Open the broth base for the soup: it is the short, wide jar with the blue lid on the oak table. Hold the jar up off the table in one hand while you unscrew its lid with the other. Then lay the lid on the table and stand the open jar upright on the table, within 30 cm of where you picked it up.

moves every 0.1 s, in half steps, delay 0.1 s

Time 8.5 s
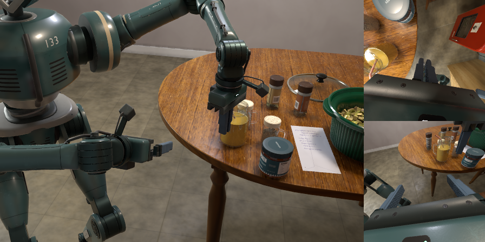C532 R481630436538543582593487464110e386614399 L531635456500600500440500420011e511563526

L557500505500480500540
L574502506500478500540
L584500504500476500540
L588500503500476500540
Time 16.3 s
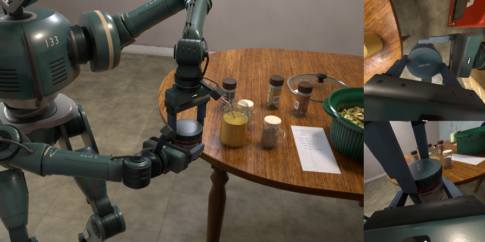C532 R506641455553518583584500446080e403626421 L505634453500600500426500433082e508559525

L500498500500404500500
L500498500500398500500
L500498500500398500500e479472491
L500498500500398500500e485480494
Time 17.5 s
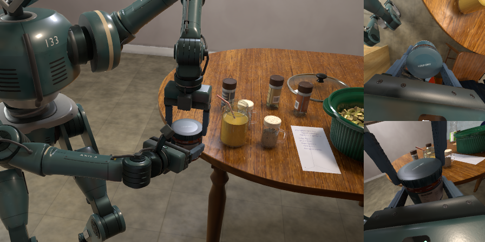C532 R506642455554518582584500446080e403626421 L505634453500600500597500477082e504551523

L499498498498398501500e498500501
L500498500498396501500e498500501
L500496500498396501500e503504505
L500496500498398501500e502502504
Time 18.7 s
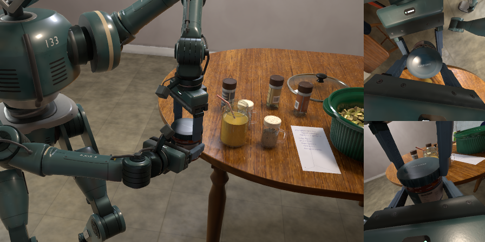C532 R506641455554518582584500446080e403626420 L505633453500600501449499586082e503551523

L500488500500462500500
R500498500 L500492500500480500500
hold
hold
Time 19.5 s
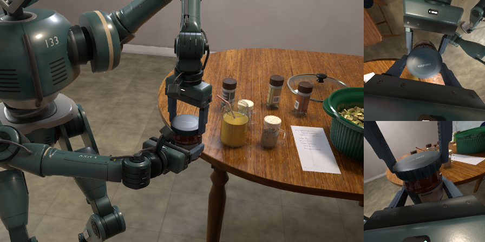C532 R506641455554518583584500446080e403626420 L505629453500600500420500560082e501548523

L526452506500496500500
L556468515500494500500
L583488523500490500500
L597500527500488500500
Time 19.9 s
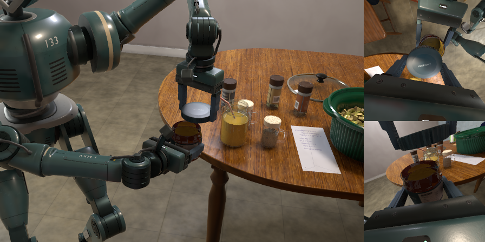C532 R506641455554518583584500446080e403626420 L514622456500600500418500557082e503551528

L597504527500488500500
L596510526500488500500
L595518524502490499500
L588534523501490497500
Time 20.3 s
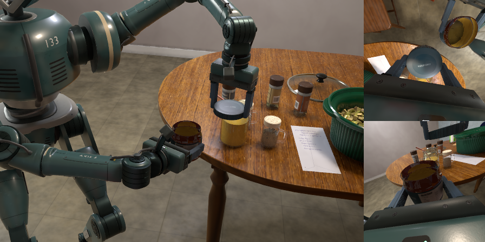C532 R506641455554518583584500445080e403626420 L535623462499600500413499549082e506556530

L577550520499488498500
L556566515499488498500
L534580509500488500500
L517584502500488500500
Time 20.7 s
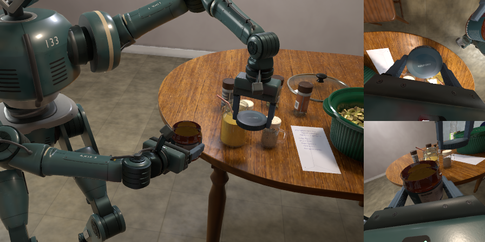C532 R506642455554518583584500445080e403626420 L550636466500600500409500541082e510562528

L507586501499488498500
L502584499499488498500
L500582500500490500500e510522476
L500574500500492500500e507518476
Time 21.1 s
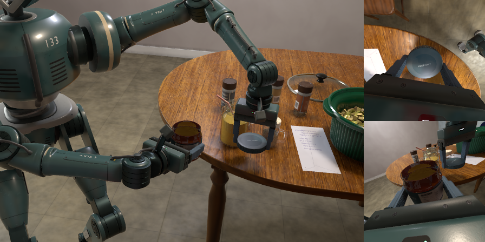C532 R506641455554518583584500445080e403626420 L552653467500600500406500533082e513569524

L499562498
L499542498
L500526500
L500510500
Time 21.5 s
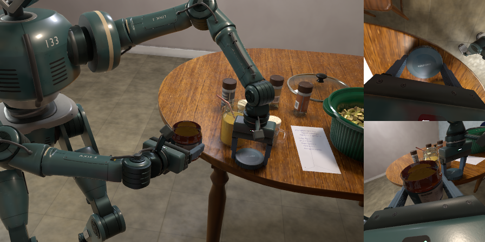C532 R506642455554518583584500446080e403626420 L552667467500600500405500530082e515573520

L500502500
hold
L500500500500498500500
hold
hold
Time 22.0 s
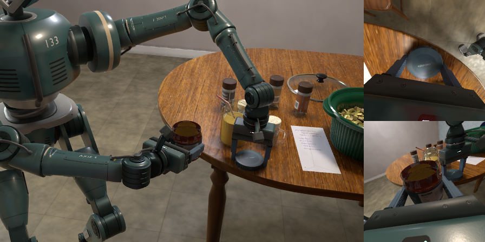C532 R506641455554518583584500446080e403626420 L552668467500600500404500529082e515574519

L500500500500500500528
hold
hold
hold
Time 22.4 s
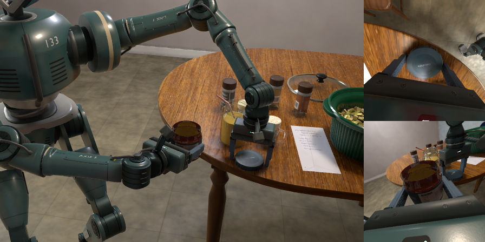C532 R506641455554518583584500446080e403626420 L552668467500600500404500529092e515574519

hold
hold
L500498500
L500488500
L500474500
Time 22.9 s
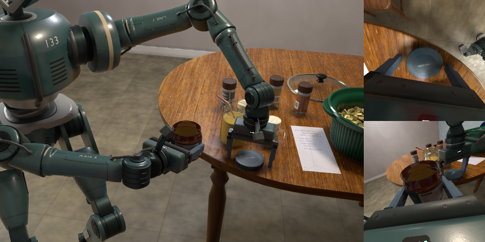C532 R506641455554518583584500446080e403626420 L552668467500600500404500529110e515574519

L500456500
L498438501
L498420501500502500500
L498410501500504500500
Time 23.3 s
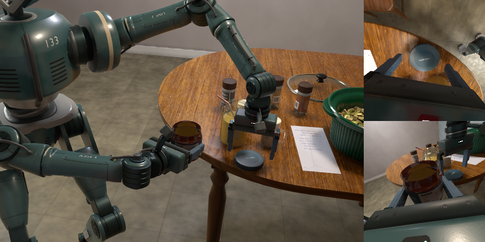C532 R506642455554518583584500446080e403626420 L552658466500600500404500529110e514570522

L496406500500508500500
L487408498500512500500
L468416492500514500500
L447428486502514499500
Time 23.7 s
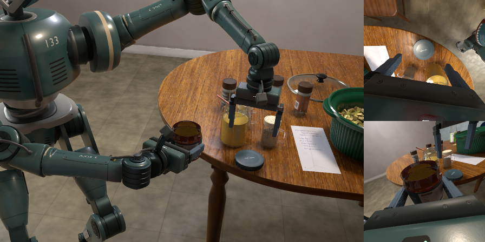C532 R506641455554518583584500446080e403626420 L551641466500600500406500533110e511563527

L426448481502514499500
L412466477501514502500
L406476473501512502500
L403478473500512500500
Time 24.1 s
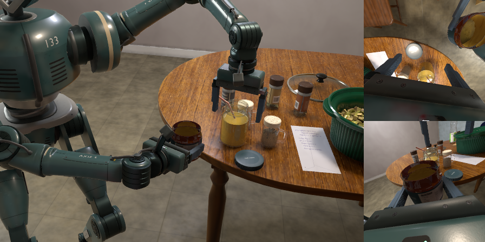C532 R506641455554518583584500446080e403626420 L535626462500600500411500545110e506556530

L404480474500514500500
L407484475501514502500
L420496478501512502500
L436508482500512500500
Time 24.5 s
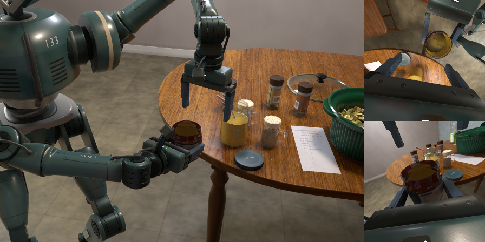C532 R506641455554518583584500446080e403626420 L514621456501600500416500554110e502550528

L463516490498510501500
L484520495499506503500
L497514499
hold
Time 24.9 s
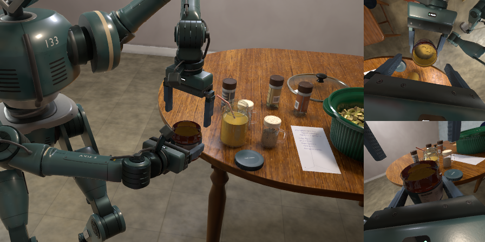C532 R506641455554518583584500446080e403626420 L505624453500600500420500559110e501548525

L500500500
hold
L500502500
L499510498
L501522497
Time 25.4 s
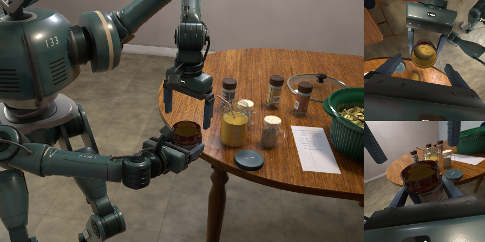C532 R506642455554518583584500446080e403626420 L505625453500600500420500560110e501549525

L501532497
L499536498
L499530498
L500522500
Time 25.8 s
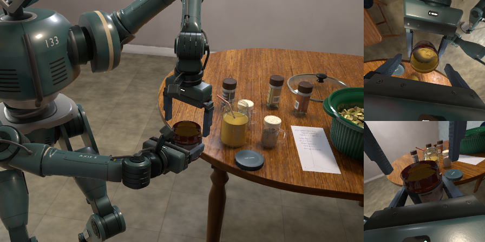C532 R506642455554518583584500446080e403626420 L505630453500600500420500560110e503550523

L500512500
hold
hold
L500500500500500500460
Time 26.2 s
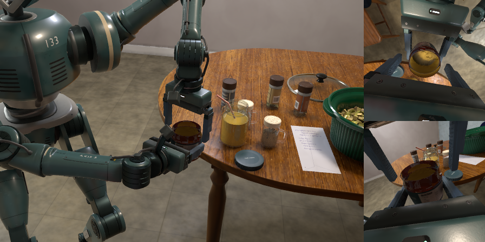C532 R506641455554518583584500446080e403626420 L505634452500600500420500560110e503551522

L500500500500500500460
L500500500500500500460
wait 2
L500500500500500500460
L500500500500500500460
